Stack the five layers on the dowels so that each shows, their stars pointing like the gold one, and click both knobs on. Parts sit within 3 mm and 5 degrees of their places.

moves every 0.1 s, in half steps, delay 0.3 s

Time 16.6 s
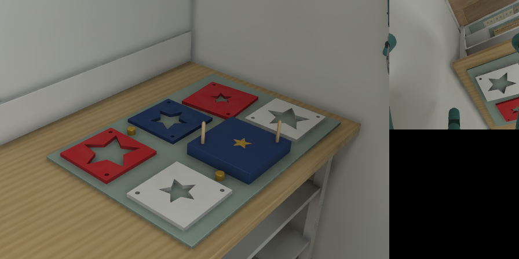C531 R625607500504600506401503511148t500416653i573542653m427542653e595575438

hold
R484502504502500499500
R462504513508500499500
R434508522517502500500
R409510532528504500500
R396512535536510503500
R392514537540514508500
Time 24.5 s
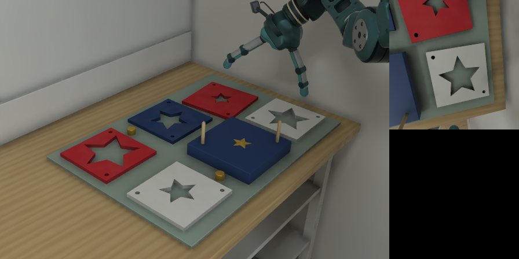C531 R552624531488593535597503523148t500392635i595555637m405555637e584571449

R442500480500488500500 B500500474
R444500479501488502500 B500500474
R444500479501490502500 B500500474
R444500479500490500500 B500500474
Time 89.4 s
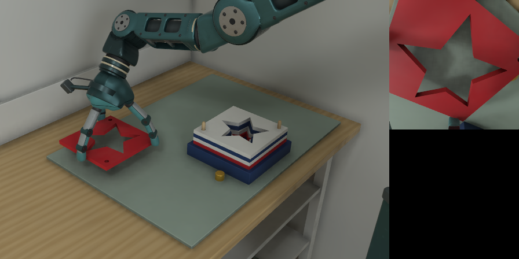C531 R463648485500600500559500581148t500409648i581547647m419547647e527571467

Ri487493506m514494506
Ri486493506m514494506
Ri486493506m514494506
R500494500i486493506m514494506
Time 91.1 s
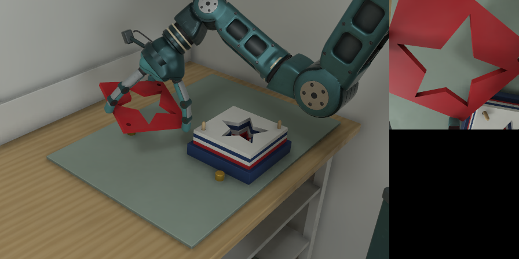C531 R483628486473595515583516554148t500409648i581547647m419547647e563596449

R605512503483566500500t501505502i486494506m515496506
R603514504481566495500t501505502i486494506m515496506
R597518504475566486500t501505502i486494506m515496506
R586520504473562481500t501505502i486494506m515496506
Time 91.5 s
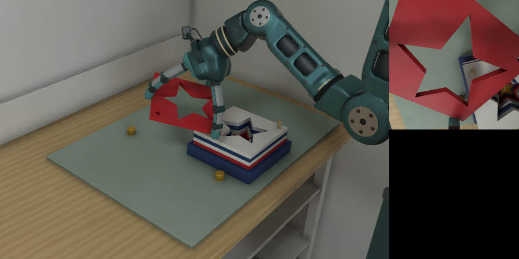C531 R508627487474595518597526505148t500409648i581547647m419547647e582600435

R571522506474554478500t501505502i486494506m515496506
R554520506479542480500t501505502i486494506m515496506
R538518504483530485500t501505502i486494506m515496506
R524514501489518489500t501505502i486494506m515496506
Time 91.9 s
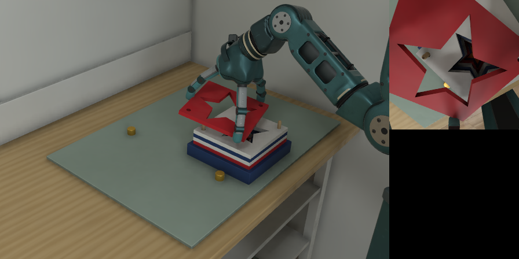C531 R528631487489599510590514458148t500409648i581547647m419547647e589600427

Rt501505502i486494506m515496506
R502502499t501505502i486494506m515496506
Rt501505502i486494506m515496506
Rt501505502i486494506m515496506
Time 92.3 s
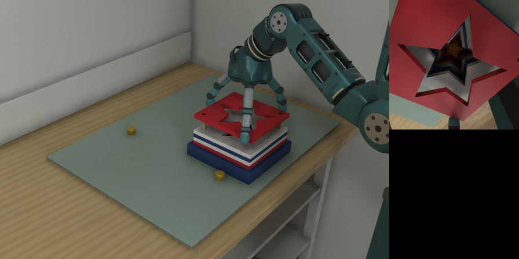C531 R535634488500600500581500441148t500409648i581547647m419547647e588600428

R500502500t501505502i486494506m515496506
R500504500t501505502i486494506m515496506
R500508500t501505502i486494506m515496506
R500508500t501505502i486494506m515496506
R500510500t501505502i486494506m515496506
R500510500t501504502i486494506m515496506
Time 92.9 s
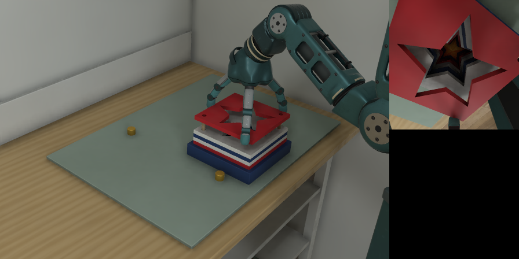C531 R535635488500600501581500441148t500409648i581547647m419547647e588600428

R500514500t501504502i486494506m515497506
R500516500t501505502i486494506m515497506
R500518500t501505502i486494506m515497506
R500518500t501505502i486494506m515497506
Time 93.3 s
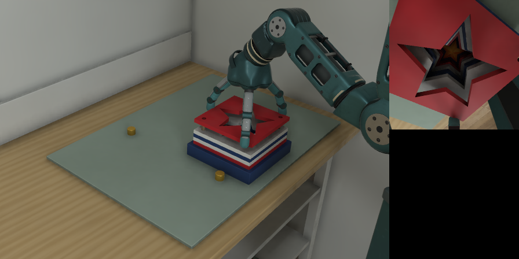C531 R535637488500600501581500441148t500409648i581547647m419547647e588600428

R500516500t501504502i486494506m515497506
R500508500t501504502i486494506m515497506
Rt501504502i486494506m515497506
Rt501504502i486494506m515497506
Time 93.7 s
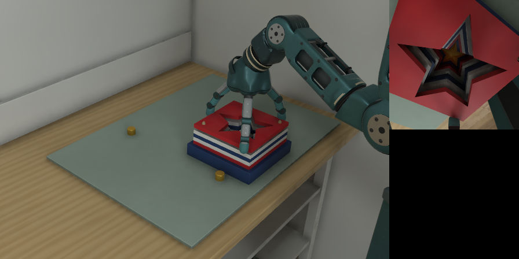C531 R535640488500600500581500441148t500409648i581547647m419547647e589600427

Rt501505501i485493506m514497505
Rt501503501i492497504m507499503
Rt500501500i499500500m501500500
Rt500499500i500500499m500500499
Rt500498499i500500499m500500499
Rt500497498i500500499m500500499
Rt500497498i501501499m499501499
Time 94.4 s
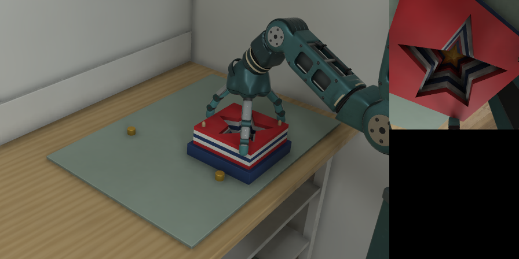C531 R535641488500600500581500441148t500410648i581547647m419547647e589600427

Rt500491494i506504495m493504495
Ri508504494m492505494
Ri506503496m494503496
Rt500497498i502501499m499501499
hold
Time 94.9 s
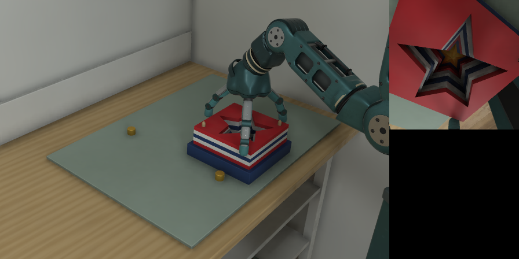C531 R535641488500600501581500441148t500402644i585549643m414550643e589600427

hold
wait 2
R493480499503496501500t500507505i496498503m505497504
R485458495506488504500t500513509i491495507m510494508
R465444488517468510500t500513509i491495507m511494509
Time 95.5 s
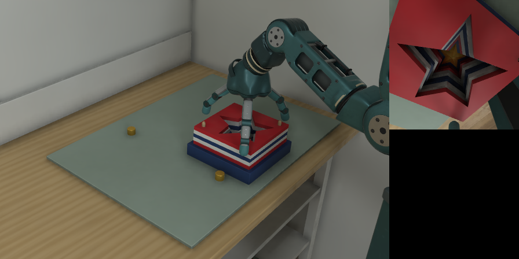C531 R535641488500600501581500441148t500397641i589551641m411551641e589600427

R448442478525448514500t500511507i489494508m510494508
R444444462525430507500t500509504i489494507m511494506
R448448452522420500500t500508502i489494504m512493503
R456460449516416491500t500506501i489494503m511493502
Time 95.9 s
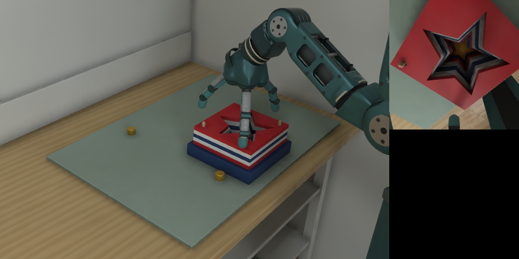C531 R530633486495600508589508454148t500410650i581547647m420546648e589600427

R465476449513414484500t500504500i490495500m509495500
R478498451506412476500t500504500i490494500m510494500
R493520451499416470500t500505500i490494500m510494500
R504548455493426466500t500510500i490494500m510494500
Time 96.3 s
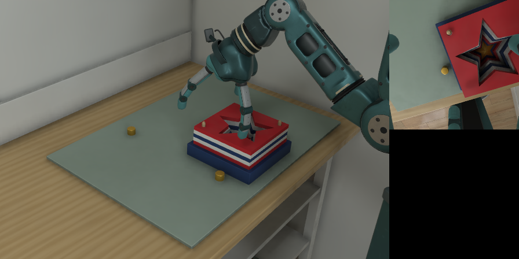C531 R520623477489598518599509510141t500420653i568539653m434538653e588600429

R510570461490440465500t500510500i490494500m510494500
R511578474490460474500t500509500i490494500m510494500
R509574486491478484500t500508500i490494500m510494500
R507560495495490493500t500508500i490494500m510494500
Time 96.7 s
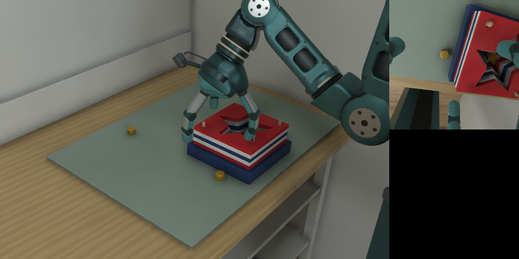C531 R519628468498599515582493557120t500426653i557533653m444532653e581600434

R506548498t500509500i489494501m510494500
R505546496t500510500i488493502m510494500
Rt500510500m510494500
Rt500509500m511494500
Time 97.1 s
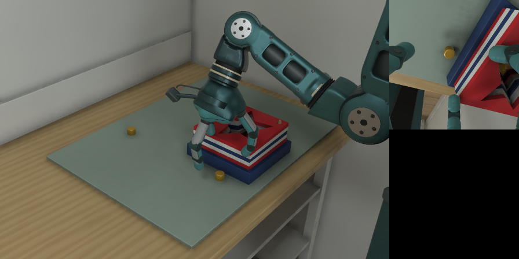C531 R521640465507599515567485573094t500439653i549528650m457525653e580600435

Rt500510500i487492504m511494500
R495504504499500498500t500502499i493496504m492505500
Rt500499500i492496505m487508500
R493506503493500499500t500497500i493496504
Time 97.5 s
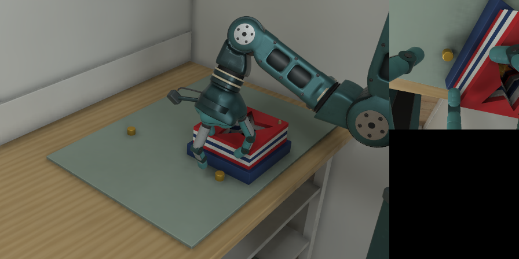C531 R521641465505598519567483572077t500451653i548528648m469518653e582600434

Ri498499501
R502496499i500500499
Rt500503500i496498499m503498500
Rt500509500i492495499m508495500
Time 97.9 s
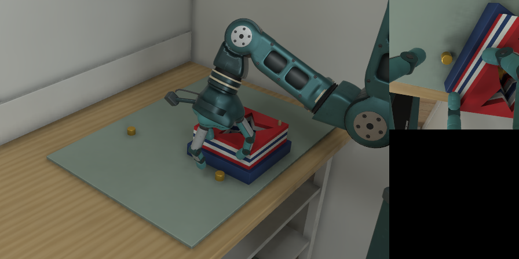C531 R519642466505598520567482572079t500452653i541524654m459523653e583600433

Rt500512500i489494500m510494500
Rt500512500i489494500m511494500
Rt500513500i489494500m511494500
Rt500513500i489494500m511494500
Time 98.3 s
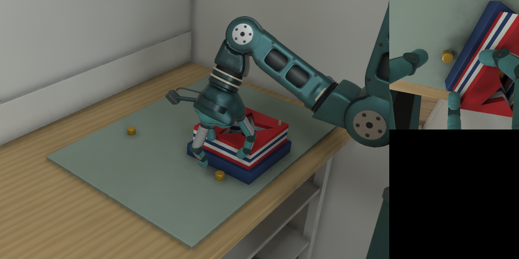C531 R520641466505598518567483572073t500455653i538522653m461523653e582600434

Rt500503499i498499499m502499499
Rt500510496i487492495m513492495
Rt500503500i498499500m503499500
Ri498499501m503499501
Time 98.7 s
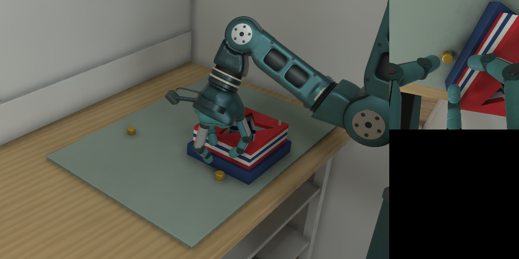C531 R520641466505598518567483572039t500473653i524514653m475514653e582600434

Rt500498501i501500501m499500501
Rt500514494i482490491m518490491
R502502499t500501500i500500501m501499500
R504512499495500498500t500507497i492495496m508495496
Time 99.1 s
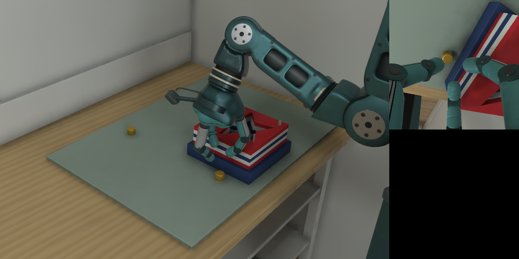C531 R520641466505598518567483572030t500476652i520511652m479512652e582600434

R507522495490500496500t500493503i509505504m491505504
R509528494487500494500
R506530493488500496500m493504504
R505538496492500497500t500498501
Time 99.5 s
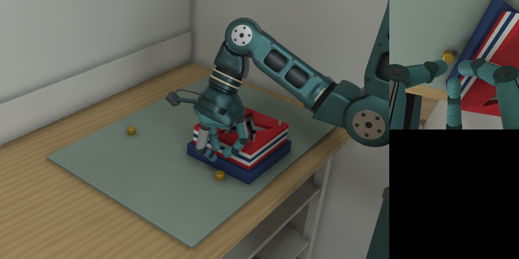C531 R521643465506599516567484572014t500483650i512507649m487507649e582600434

R501546497i502501501
R502542499
R500530500
R500514500
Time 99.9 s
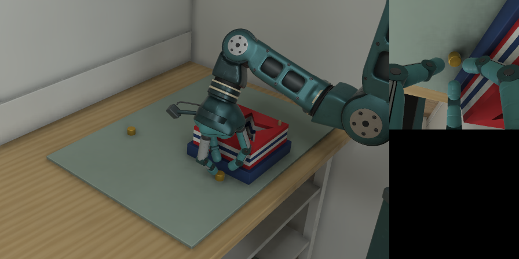C531 R522650464509599509567487573029t500477652i519511652m480512653e581600434

hold
hold
hold
R503484501i502501501
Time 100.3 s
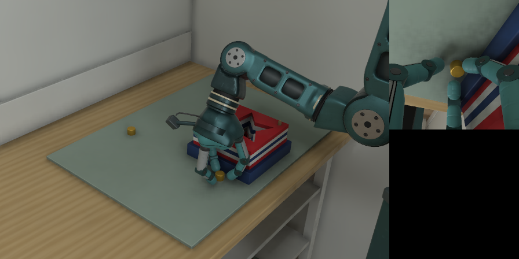C531 R521654464509599510566487574029t500477652i519511652m480512653e582600434

R503464501
R501450502
R501454502
R500470500
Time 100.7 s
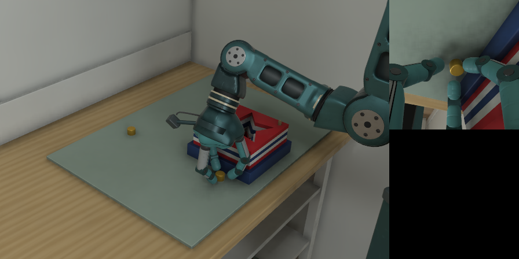C531 R522653464509599510566487574029t500477652i519511653m480512653e582600434

hold
hold
hold
R498512501
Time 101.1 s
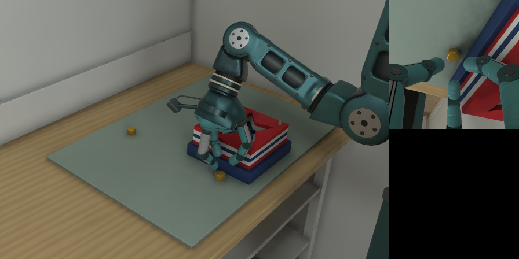C531 R522645464509599509567487573030t500477652i520512653m480512653e581600435

R496526501503498501500
R496536501
R500540500
R500534500
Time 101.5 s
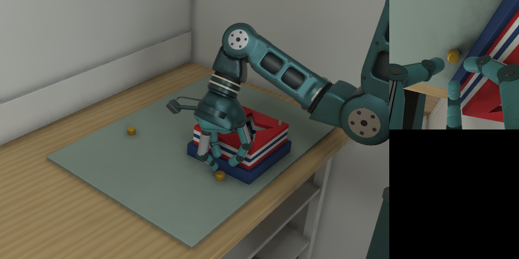C531 R522646464509599509567487573030t500477652i520512653m480512653e581600435

R500526500
R500516500
R502510499
hold
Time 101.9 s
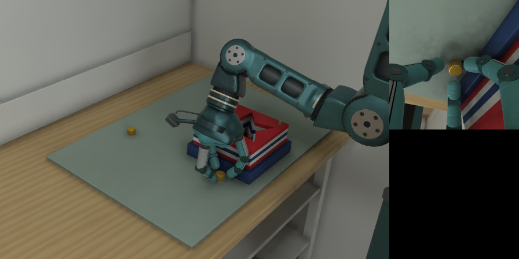C531 R521653464509599510566486574030t500477652i520512653m480512653e582600434

hold
Rt500502501i497498500m503498500
Rt500504501i495497500m505497500
Rt500505500
Rt500506500i495497500m505497500
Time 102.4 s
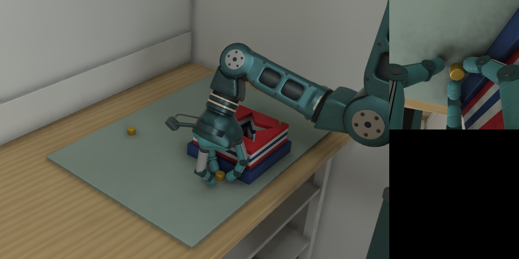C531 R521655464508599511566487574029t500477652i520511653m480512653e582600434

Rt500506499i499499499m501499499
Rt500505500
Rt500505500i500500499
Rt500505500
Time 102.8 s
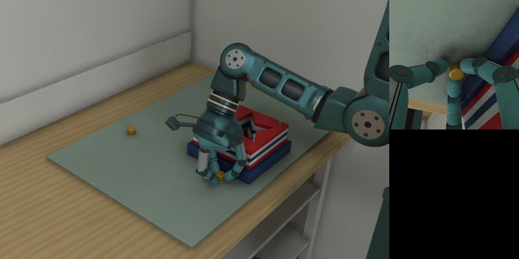C531 R521655464508599510566487574020t500482653i516509653m484509653e582600434

Rt500505500
Rt500502499i497498499m503498499
Rt500504497i492495496m508496496
Rt500507495i488493494m512493494
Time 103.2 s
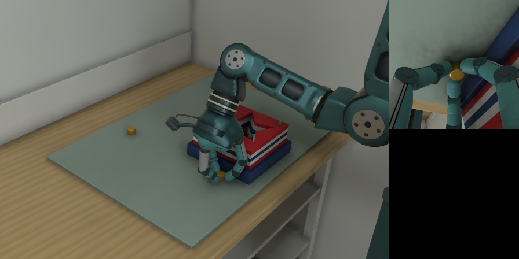C531 R521655464509599510566487574017t500488653i516509653m483510653e582600434

Rt500508496
hold
hold
R500476500
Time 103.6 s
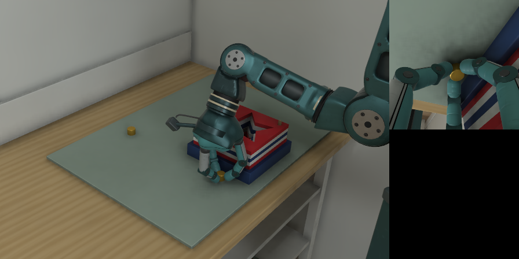C531 R521655464509599510566487574014t500489652i515509652m485509652e582600434

R500450500i488494494
R501422502501502502500
R506406504505504507500
R519400514510512520500
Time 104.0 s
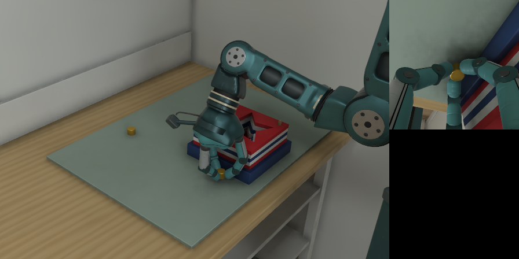C531 R521652464509599510566487574014t500489652i515509652m485509652e582600434

R536406525514522531500
R554422539519538536500
R570442552519550536500
R579468563510560526500
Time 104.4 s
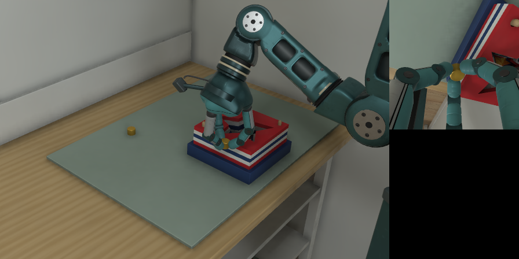C531 R522636466502599514569489571014t500489652i515509652m485509652e583600433

R581488569501568513500
R575508569488570498500i488495494m512495494
R568522568480566487500i488495494m512495494
R556530559470554480500i488495495m512495495
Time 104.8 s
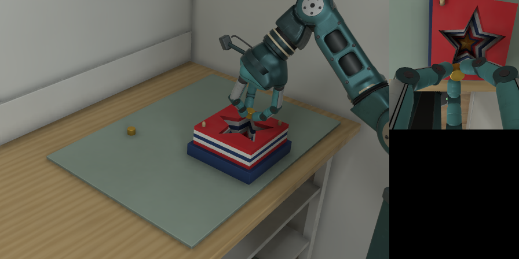C531 R535623476486596526590501545014t500489652i515509652m485509652e593599421

R544532545465542477500i488495495m512495495
R529530529468528480500i488495495m512495495
R517528517480516487500i488495494m512495494
R507518506491506493500i488495494m512495495
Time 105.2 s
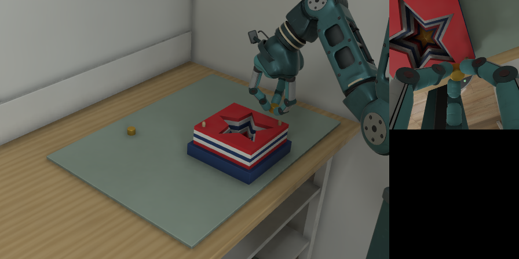C531 R550627489504599512600496498014t500489652i515509652m485509652e588600425

Ri488495494m512495495
Ri488495494m512495494
Ri488495494m512495494
Ri488495494m512495494
